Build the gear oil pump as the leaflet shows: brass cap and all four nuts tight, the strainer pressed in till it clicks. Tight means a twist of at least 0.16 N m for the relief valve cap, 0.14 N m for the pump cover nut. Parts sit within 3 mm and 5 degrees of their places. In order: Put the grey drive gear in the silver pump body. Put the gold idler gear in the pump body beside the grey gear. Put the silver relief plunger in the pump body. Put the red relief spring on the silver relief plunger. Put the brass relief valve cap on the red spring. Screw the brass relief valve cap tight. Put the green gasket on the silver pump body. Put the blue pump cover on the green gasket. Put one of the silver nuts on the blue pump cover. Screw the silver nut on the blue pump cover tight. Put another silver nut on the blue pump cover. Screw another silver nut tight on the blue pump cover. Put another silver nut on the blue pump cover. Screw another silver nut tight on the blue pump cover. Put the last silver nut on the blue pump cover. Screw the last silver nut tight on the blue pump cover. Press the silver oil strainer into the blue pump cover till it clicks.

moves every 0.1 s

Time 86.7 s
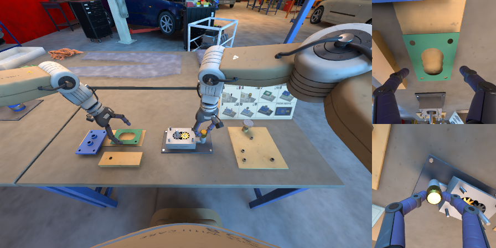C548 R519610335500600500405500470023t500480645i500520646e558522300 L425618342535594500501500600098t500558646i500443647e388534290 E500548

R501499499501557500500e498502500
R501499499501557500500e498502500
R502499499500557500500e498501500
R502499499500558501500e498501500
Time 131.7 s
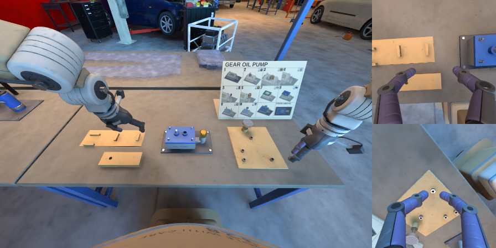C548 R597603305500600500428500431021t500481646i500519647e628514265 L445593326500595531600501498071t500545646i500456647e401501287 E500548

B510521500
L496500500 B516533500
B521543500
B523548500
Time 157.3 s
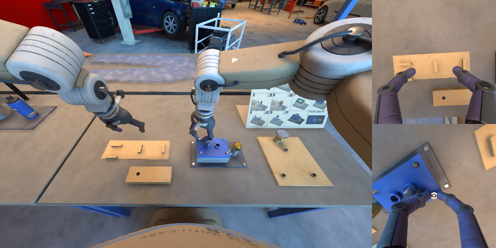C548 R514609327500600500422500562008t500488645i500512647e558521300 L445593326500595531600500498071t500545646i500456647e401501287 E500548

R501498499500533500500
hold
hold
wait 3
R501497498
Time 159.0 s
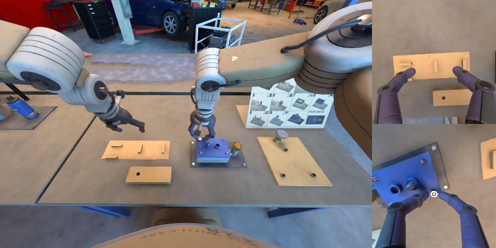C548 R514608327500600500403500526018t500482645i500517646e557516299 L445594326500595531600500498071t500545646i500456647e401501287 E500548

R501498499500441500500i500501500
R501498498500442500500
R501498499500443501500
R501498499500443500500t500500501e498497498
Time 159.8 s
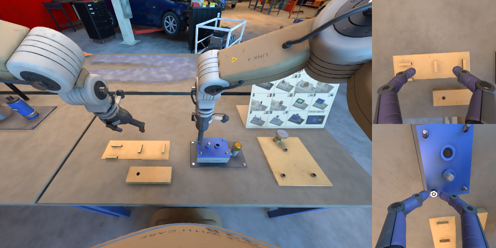C548 R514608327500600500482500402020t500482646i500518646e554511296 L445593326500595531600500498071t500545646i500456647e401501287 E500548

R501498499500442500500e499503501
R501499499500443500500
R501499499500443501500e499500500
R501498499500441501500e501502501
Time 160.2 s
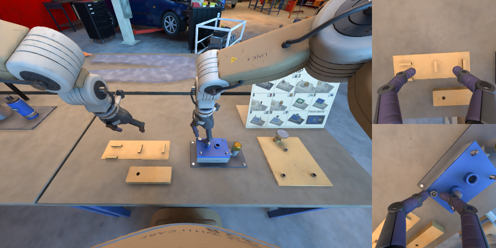C548 R514608327500600500572500431020t500482646i500518646e554511296 L445593326500595531600500498071t500545646i500456647e401501287 E500548

R501499499500442500500e500503501
R501499499501443500500e499501500
R501498498501442500500e499500500
R501498498500443500500e499501500
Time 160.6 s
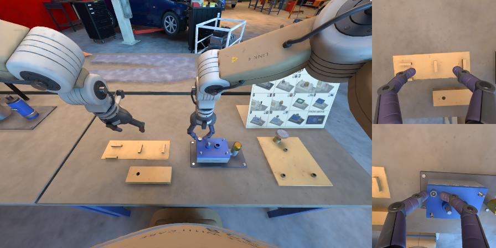C548 R514608327500600500599500512020t500482646i500518646e554511296 L445593326500595531600500498071t500545646i500456647e401501287 E500548

R501498499500442500500e498501500
R501499499500443501500
R501499499500441501500
R501499499500445500500
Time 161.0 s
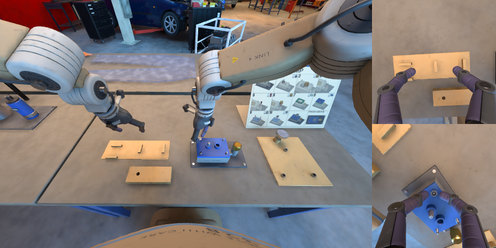C548 R514608327500600500553500585020t500482646i500518646e553508295 L445593326500595531600500498071t500545646i500456647e401501287 E500548

R501500499500467500500
R501502499
R501502499500499500500
R501500499
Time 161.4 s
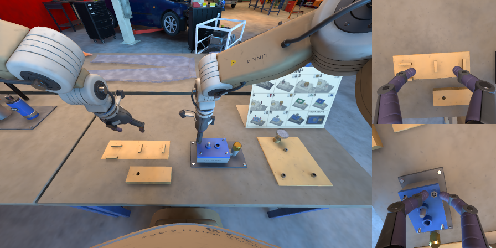C548 R514609327500600500526500596020t500482646i500518646e552508294 L445593326500595531600500498071t500545646i500456647e401501287 E500548

hold
hold
R501498499500501500500t500506500i500495500
hold
R501499499500502500500t500506500
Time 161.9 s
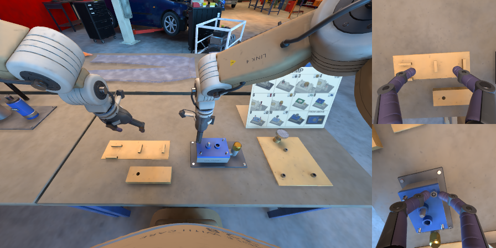C548 R514608327500600500527500596013t500486647i500515647e552508294 L445593326500595531600500498071t500545646i500456647e401501287 E500548

Rt500501500i500495500
R501499499500502500500i500495500
Rt500503499i500499500
R501499498500501500500t500513494i500486493
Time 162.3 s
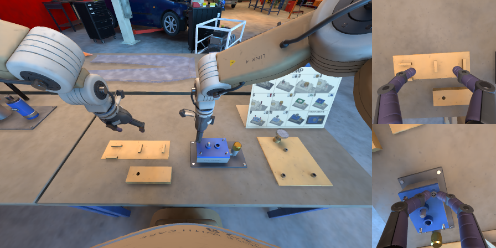C548 R514608327500600500530500595010t500486647i500512647e552508294 L445593326500595531600500498071t500545646i500456647e401501287 E500548

R501499498500505501500t500523488i500473484
R501499499500524501500t500527484i500464476
R501500499500544500500t500521489i500470482
R501501498500554499500t500519490i500471482
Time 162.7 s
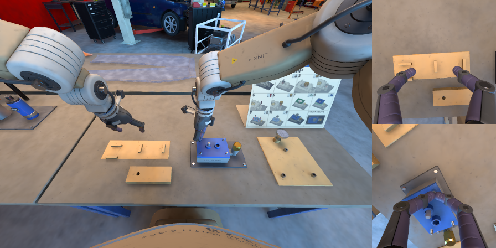C548 R514608327500600500560500580000t500494643i500508644e553510296 L445593326500595531600500498071t500545646i500456647e401501287 E500548

R501501498500556500500t500519489i500470481
R501501498500556500500t500520488i500469480
R501501499500554500500
R501501499500555500500
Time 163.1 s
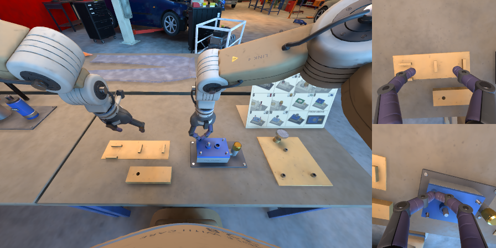C548 R514608327500600500598500519000t500494644i500508645e556514298 L445593326500595531600500498071t500545646i500456647e401501287 E500548

R501501499500556500500
R501502499500555500500
R501502499500555500500
R501501499500555500500e499508502
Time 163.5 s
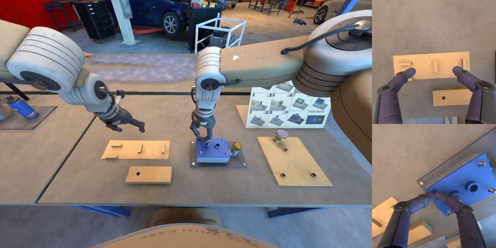C548 R514608327500600500574500432000t500494644i500508645e558519300 L445593326500595531600500498071t500545646i500456647e401501287 E500548

R501502499500555500500e497502500
R501502499500556500500
R501502499500555500500e499504501
R501502499500555500500e496499499
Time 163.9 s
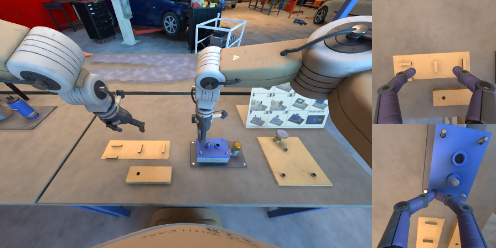C548 R514608327500600500499500400000t500494644i500508645e558520300 L445593326500595531600500498071t500545646i500456647e401501287 E500548

R501502499500554500500
R501502499500555500500e499504501
R501502499500555500500e498501500
R501502499500554500500e497502500
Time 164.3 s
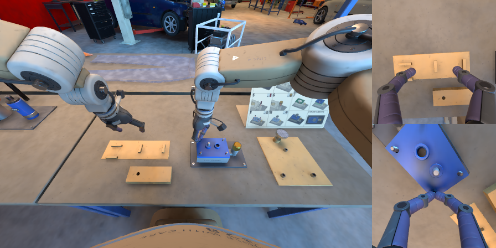C548 R514608327500600500426500432000t500494644i500508645e558520300 L445593326500595531600500498071t500545646i500456647e401501287 E500548

R501502499500555500500e500504501
R502502499500555500500e500504501
R502502499500556500500e500504501
R502502499500555500500e499501500
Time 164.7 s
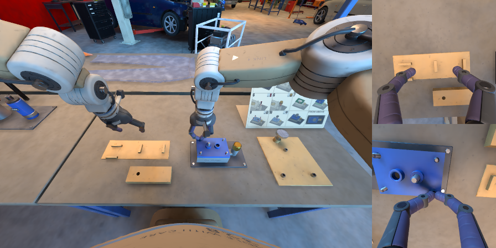C548 R514608327500600500400500508000t500494644i500508645e558520300 L445593326500595531600500498071t500545646i500456647e401501287 E500548

R502502499500552500500
R502502499500534500500e499504501
hold
hold
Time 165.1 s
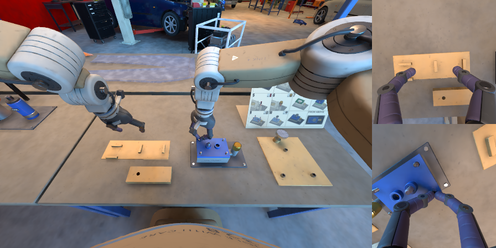C548 R514608327500600500416500554000t500493644i500509645e558520300 L445594326500595531600500498071t500545646i500456647e401501287 E500548

hold
R502502498500501500500t500518489i500471482
Rt500507496i500485492
Rt500493501i500503500
Rt500488502i500510502
Rt500486503i500512502
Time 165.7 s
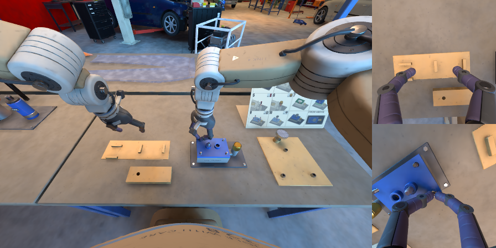C548 R514608327500600500416500555000t500492643i500509644e558520300 L445594326500595531600500498071t500545646i500456647e401501287 E500548

Rt500486504i500512503
Rt500495501i500506501
Rt500501500i500501500
Ri500498500
hold
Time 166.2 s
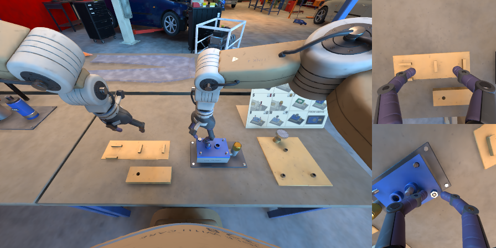C548 R514609327500600500416500555024t500480646i500520647e558521300 L445594326500595531600500498071t500545646i500456647e401501287 E500548

R501495499
R501489499
R504481497500497500500e502483495
R511475494500492500500e509475493
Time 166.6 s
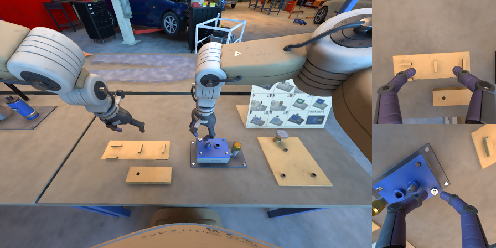C548 R515604327500600500415500553021t500481646i500518647e558516299 L445593326500595531600500498071t500545646i500456647e401501287 E500548

R523477490500484500500
R536484485499474500500
R544492481499468500500
R549497479499464500500
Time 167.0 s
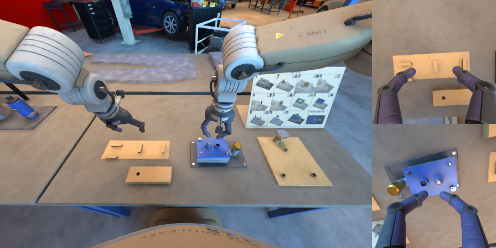C548 R526598322500600501404500527021t500481646i500518647e574508296 L445593326500595531600500498071t500545646i500456647e401501287 E500548

R551499479499462500500
R551499478499461500500
R551499478499461499500
R552499478500461499500
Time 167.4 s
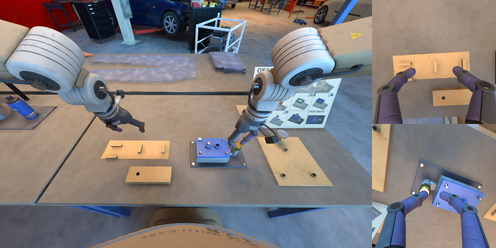C548 R551597312499600500407500462021t500481646i500518647e596505289 L445593326500595531600500498071t500545646i500456647e401501287 E500548

R551500479500462499500
R550500479499461499500
R550499479499461499500
R551498478500461499500e539506465
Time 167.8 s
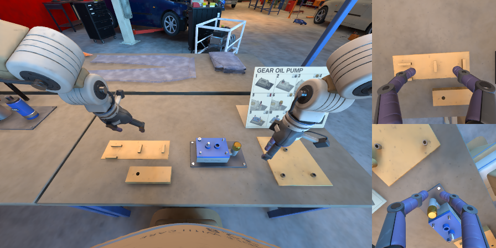C548 R570598304499600500438500421021t500481646i500518647e616506277 L445593326500595531600500498071t500545646i500456647e401501287 E500548

R549500479500463499500e535509464
R545503481499465499500e530514467
R536510484499471499500
R524521489500481499500
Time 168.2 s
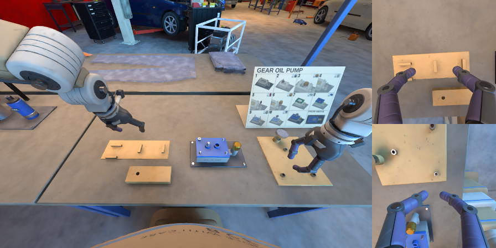C548 R592600295499600500492500400021t500481646i500518647e630512261 L445593326500595531600500498071t500545646i500456647e400501287 E500548

R514530494500490499500
R505534497500496499500
R500530499e499520512
R499522499e501518508
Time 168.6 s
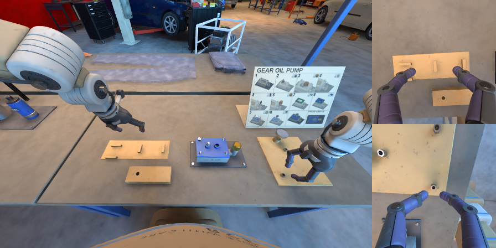C548 R596614294499600499502499400021t500481646i500518647e632522263 L445593326500595531600500498071t500545646i500456647e401501287 E500548

R499511499
R499503499
hold
R499498499
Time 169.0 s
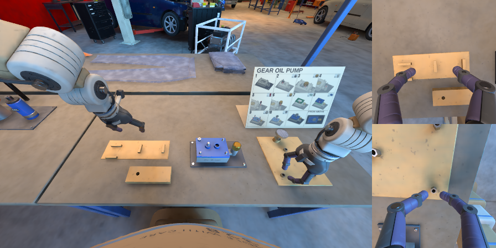C548 R596618294500600500502500400021t500481646i500518647e632524263 L445593326500595531600500498071t500545646i500456647e401501287 E500548

hold
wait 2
R498499500
hold
R498498499
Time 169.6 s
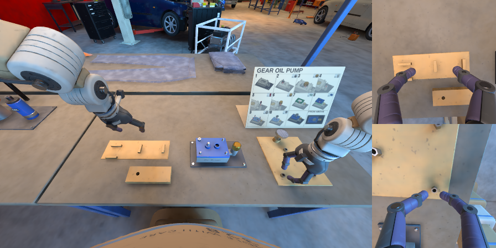C548 R596618294500600500502500400021t500481646i500518647e632524264 L445593326500595531600501498071t500545646i500456647e401501287 E500548

hold
hold
R499501499
R499505499
R500509498e499510504
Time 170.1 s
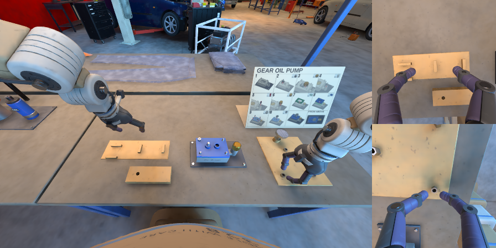C548 R595619294500600500502500400021t500481646i500518647e632525264 L445593326500595531600500498071t500545646i500456647e401501287 E500548

R500511498501501499500e501512503
R500508499
R499504499500500500500
R499501499
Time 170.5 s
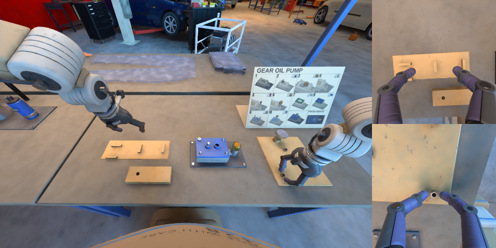C548 R595623294500600500501500400021t500481646i500518647e632528265 L445593326500595531600501498071t500545646i500456647e401501287 E500548

hold
R499499499
hold
Rt500506500i500494500
hold
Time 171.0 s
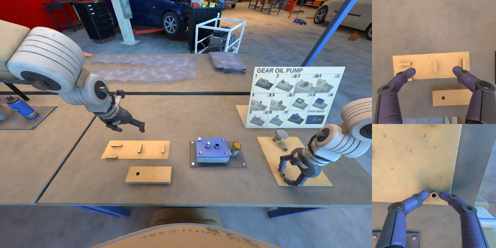C548 R595624294500600500501500400016t500483646i500516647e632528265 L445593326500595531600500498071t500545646i500456647e401501287 E500548

Rt500506500i500494500
Rt500506500i500494500
Rt500502499i500496499
Rt500506497i500490496
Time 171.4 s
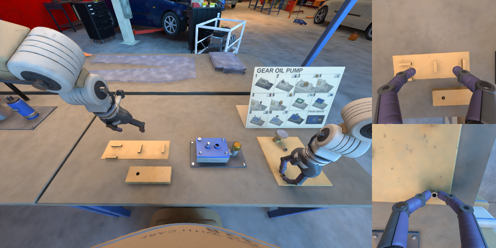C548 R595623294500600500501500400010t500487647i500513648e632528265 L445593326500595531600500498071t500545646i500456647e401501287 E500548

Rt500509495i500484492
Rt500511495i500483492
R499497499t500512495
R498494499500498500500
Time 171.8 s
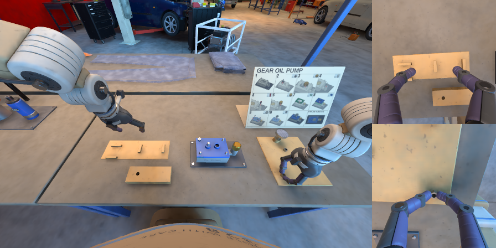C548 R595623294500600500502500400008t500488646i500512646e632528265 L445593326500595531600501498071t500545646i500456647e401501287 E500548

R495489500500495500500
R488479503500485500500
R479469506500474500500
R471464508500464500500
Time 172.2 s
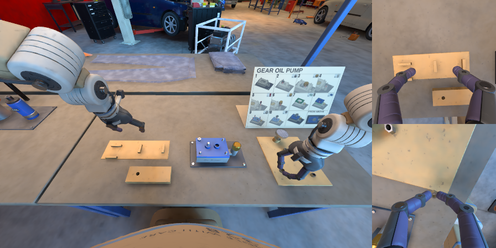C548 R590615296500600500523500403008t500488646i500512646e630524268 L445593326500595531600501498071t500545646i500456647e401501287 E500548

R465462509500456500500e476471521
R464470510500454500500e473473522
R463478511500452500500e471478523
R463487511500451500500
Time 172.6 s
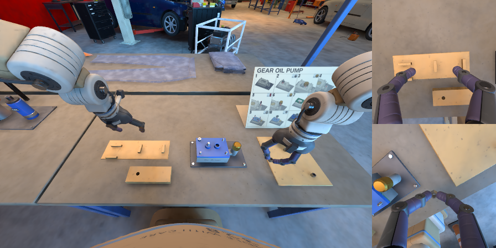C548 R573602301500600501586500448008t500488646i500512646e619512277 L445593326500595531600501498071t500545646i500456647e401501287 E500548

R462494510500451500500
R462498510500451500500
R463499510499452501500
R464500510500452501500e466495518
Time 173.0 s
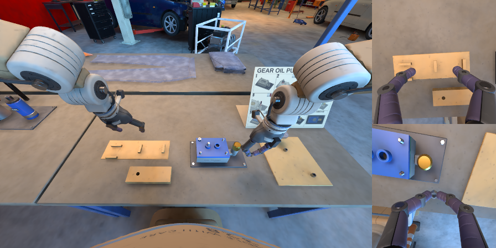C548 R557601306500600499598500520008t500488646i500512646e604509287 L445593326500595531600501498071t500545646i500456647e401501287 E500548

R463502510500451501500e464494516
R466503510500454500500e465500515
R469505509501458500500e469503513
R476504506501468501500e477502508
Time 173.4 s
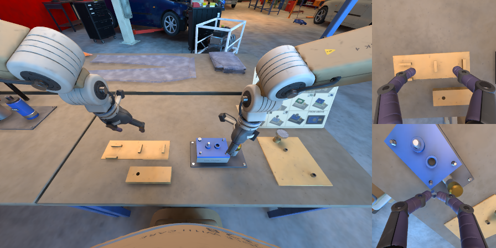C548 R542604310501600500564499576008t500488646i500512646e589508294 L445593326500595531600500498071t500545646i500456647e401501287 E500548

R485503503500480501500e486500504
R494501501500490501500e493501502
R499499500e499502501
hold
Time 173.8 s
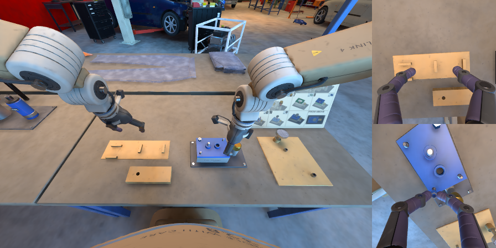C548 R540604311500600500554500584008t500488646i500512646e585508295 L445593326500595531600500498071t500545646i500456647e401501287 E500548

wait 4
R501499499
hold
hold
hold
R501500499
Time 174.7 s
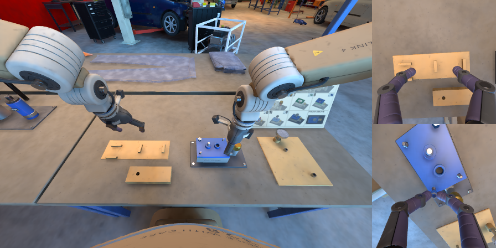C548 R540604311500600500554500584008t500488646i500512646e585508295 L445593326500595531600500498071t500545646i500456647e401501287 E500548

R500501499
R500502499
R500502498
R500503498
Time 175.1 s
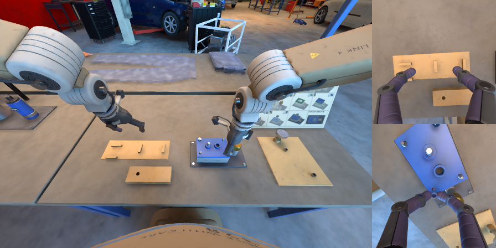C548 R540605311500600500554500584008t500488646i500512646e585509295 L445593326500595531600500498071t500545646i500456647e401501287 E500548

R500504499
R501504499
R501504499
R500503499
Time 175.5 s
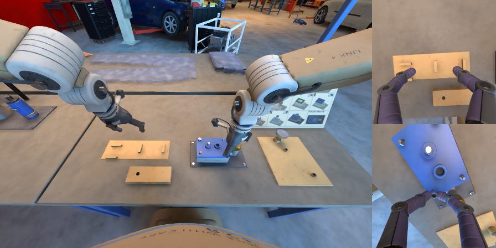C548 R540608311500600500554500584008t500488646i500512646e585510296 L445593326500595531600500498071t500545646i500456647e401501287 E500548

R500502499
hold
hold
R500499499501524500500
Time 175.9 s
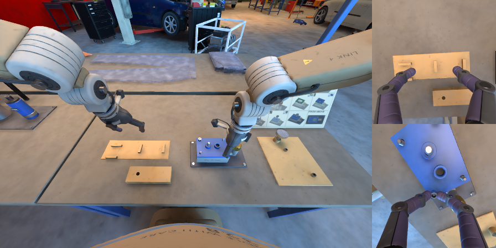C548 R540609311500600500554500584008t500488646i500512646e585511296 L445593326500595531600500498071t500545646i500456647e401501287 E500548

R500499499501548500500
R501499499500556500500
R501499499500558500500
R501500499500557500500
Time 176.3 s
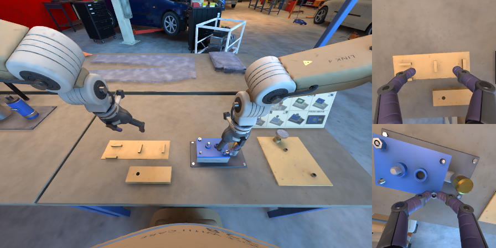C548 R540609311500600500598500520008t500488646i500512646e586514297 L445593326500595531600500498071t500545646i500456647e401501287 E500548

R501499499500556500500e501506502
R501499499500557500500
R501499499501558500500
R501499499501558500500e498499500
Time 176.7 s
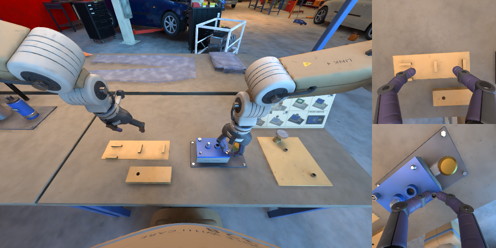C548 R540609311500600500572500430008t500488646i500512646e587518298 L445593326500595531600500498071t500545646i500456647e401501287 E500548

R501499499500558500500
R501499499500557500500e500503501
R501499499500557500500e499499500
R501499499500557500500e498496499
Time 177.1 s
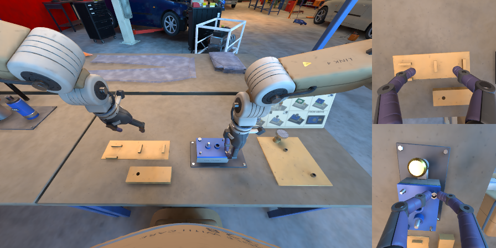C548 R540609311500600500493500400008t500488646i500512646e587517298 L445593326500595531600500498071t500545646i500456647e401501287 E500548

R501499499500556500500
R501499499500558500500e501504501
R501499499500558500500e499499500
R501499499500557500500
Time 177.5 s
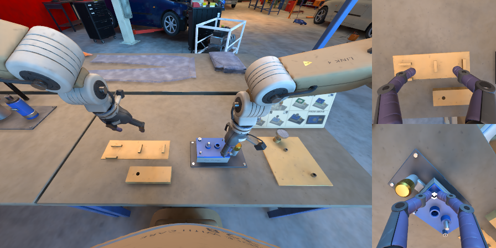C548 R540609311500600500419500441008t500488646i500512647e587516298 L445593326500595531600500498071t500545646i500456647e401501287 E500548

R501499498501557500500e501503501
R500500498501558500500e499498500
R500500499500558500500e498497500
R500499499500557501500
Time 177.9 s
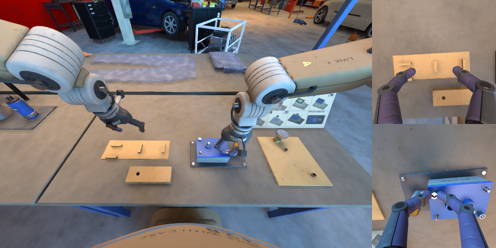C548 R540609311500600500403500523008t500488646i500512646e587516298 L445593326500595531600500498071t500545646i500456647e401501287 E500548

R500499499500558501500e501504501
R500499499500558500500e498498500
R500499499500554500500
R500499499500534500500
